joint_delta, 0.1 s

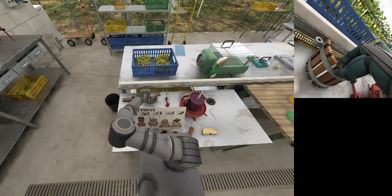R joints -82 72 -63 110 62 10 21, 523 130 118, 19 -9 -98, 88 -42 22, 5, tips 13 29 104, 18 47 105, 3 47 106. Torso joints 586. Base. Camera 12 157 808, 58 -2 -82, -4 -100 0

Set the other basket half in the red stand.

R493493489506495507499495t502516494i500490496m500495497
